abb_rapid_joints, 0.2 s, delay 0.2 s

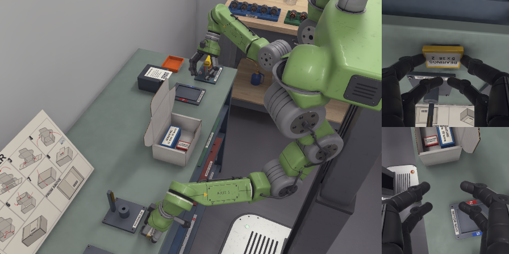R joints 26 -7 86 24 96 -149 50, 502 -254 1040, 4 57 -82, 100 -7 0, 44, tips 19 -30 146, 18 30 146, -18 29 146, -18 -30 147. L joints 39 -38 50 88 41 -94 -92, 399 386 879, 42 6 -91, -15 99 0, 50, tips 18 29 146, 18 -37 146, -18 -11 142, -18 11 142. Torso joints 794. Base. Camera 56 866 1921, 28 -65 -70, -91 -42 2
T_ROB_R: MoveAbsJ [26.0,-7.1,85.6,24.4,96.1,-149.0,50.2], vmax, fine, tool0;
T_ROB_R: g_MoveTo 43.8;
T_ROB_R: Set_thumb [18.5,-29.7,146.4];
T_ROB_R: Set_index [18.4,30.1,146.2];
T_ROB_R: Set_middle [-18.4,29.2,146.1];
T_ROB_R: Set_ring [-18.4,-29.5,146.7];
T_ROB_L: MoveAbsJ [39.1,-37.6,49.6,88.2,40.9,-94.1,-92.3], vmax, fine, tool0;
T_ROB_L: g_MoveTo 49.6;
T_ROB_L: Set_thumb [18.3,28.8,146.3];
T_ROB_L: Set_index [18.4,-36.7,146.4];
T_ROB_L: Set_middle [-18.4,-10.6,141.6];
T_ROB_L: Set_ring [-18.4,10.9,141.6];
Set_torso [793.5];
Set_base [0.0,0.0,0.0];

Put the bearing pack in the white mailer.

T_ROB_R: g_MoveTo 43.9;
T_ROB_R: Set_thumb [18.5,-29.4,145.7];
T_ROB_R: Set_index [18.4,30.3,146.1];
T_ROB_R: Set_middle [-18.4,29.4,146.1];
T_ROB_R: Set_ring [-18.4,-29.9,146.8];
T_ROB_L: MoveAbsJ [37.4,-40.2,55.9,91.2,43.7,-102.4,-85.6], vmax, fine, tool0;
T_ROB_L: g_MoveTo 35.4;
T_ROB_L: Set_thumb [18.3,21.4,145.3];
T_ROB_L: Set_index [18.4,-25.2,145.4];
T_ROB_L: Set_middle [-18.4,-18.8,144.7];
T_ROB_L: Set_ring [-18.4,19.1,144.7];
Set_base [0.1,0.2,0.0];
